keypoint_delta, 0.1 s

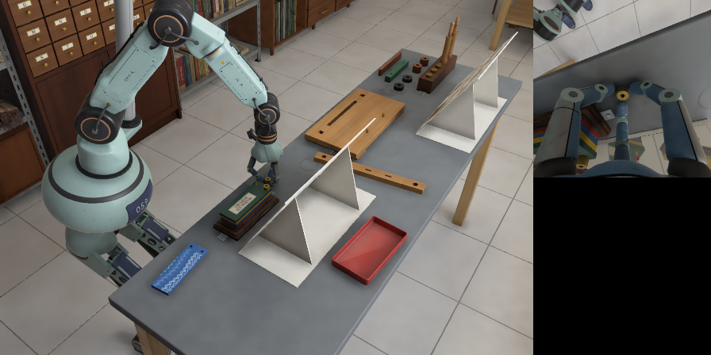R -6 990 1178, 1 100 0, 100 -1 7, 28, tips 0 -21 146, 18 11 146, -20 11 146. Base. Camera 1004, -1 64 77, 100 1 0

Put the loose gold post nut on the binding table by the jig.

R500494500495500500504500500t500500501i501501500m500500501 B500500500
